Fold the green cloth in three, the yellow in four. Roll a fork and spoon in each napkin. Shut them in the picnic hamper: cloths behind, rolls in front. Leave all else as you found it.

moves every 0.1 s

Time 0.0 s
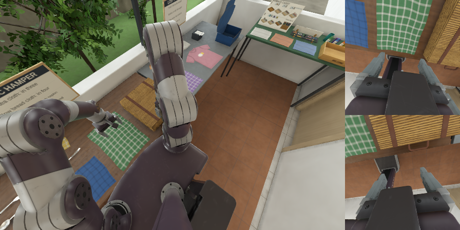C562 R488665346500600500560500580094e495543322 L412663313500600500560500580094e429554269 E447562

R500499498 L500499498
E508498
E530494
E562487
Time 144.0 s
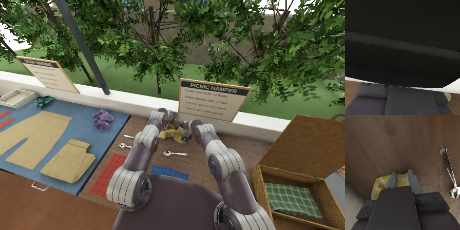C548 R528719371500600500460500408031e538614323 L496720422509593537597500475030e480620350 E515548

R501504498500500500495 L501504498500500500496
hold
hold
hold
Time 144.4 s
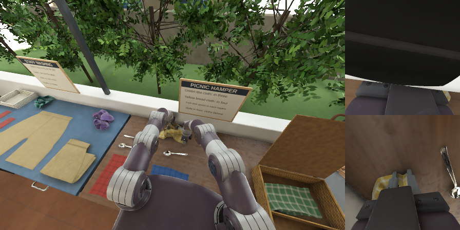C548 R528719371500600501460501408026e538614323 L497720422509592537597501475027e480620350 E515548

R501504497499500500495 L500504498499500500495
hold
hold
hold
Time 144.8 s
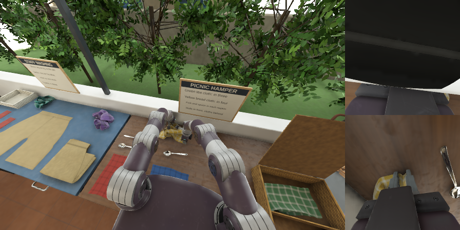C548 R528719371500600501460500408022e538614323 L497720422509593537597500475022e480620350 E515548

R500504497499500500495 L501504498500500500495
hold
hold
hold
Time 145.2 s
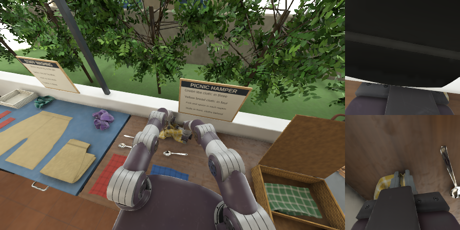C548 R528719371500600500460500408017e538614323 L497720422509592537597501475017e480620350 E515548

R501504497500500500495 L500504497499500499495
hold
hold
hold
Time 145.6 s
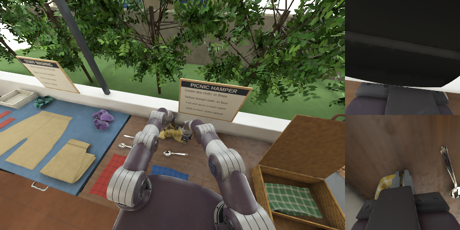C548 R528719371500600501460501408012e538613323 L497719422510592537597500475012e480620350 E515548

R501504497499500500494 L500504497499500500494
R501504497499500499494 L500504497499500500494
L500504497499500500495
hold
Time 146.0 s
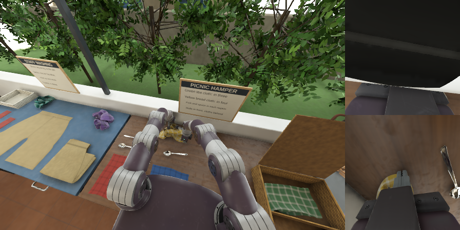C548 R528719371500600501460501408003e538614323 L496719422510593537597500475002e480620350 E515548

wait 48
R501500497 L500500496
R501495497 L500495494
R501487498 L499487493
R502479499500499500500 L499478492
